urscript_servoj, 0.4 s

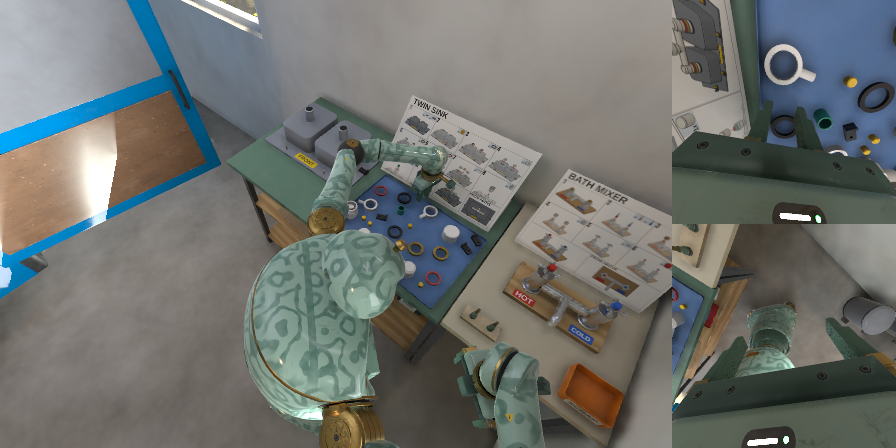R joints 136 50 -87 126 -99 123 -143, 366 -189 292, 0 0 -100, 0 -100 0, 110. L joints 105 75 -99 86 122 -101 -18, 498 508 74, -1 0 -100, -87 -49 1, 31. Torso joints 220. Base. Camera 92 -250 1067, 4 56 -83, 99 -12 -3
servoj([2.3773, 0.8727, -1.5263, 2.2064, -1.7277, 2.1456, -2.4956]) # right
rq_move(0) # right
servoj([1.8370, 1.3081, -1.7201, 1.5064, 2.1289, -1.7550, -0.3150]) # left
rq_move(183) # left
set_torso([0.220])
set_base([0.000, 0.000, 0.0000])

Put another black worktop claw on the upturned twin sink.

servoj([2.3773, 0.8737, -1.5261, 2.2059, -1.7272, 2.1457, -2.4967]) # right
servoj([1.8281, 1.0119, -1.7052, 1.3512, 2.1529, -1.7585, -0.2521]) # left
rq_move(188) # left
set_base([0.000, 0.000, -0.0005])
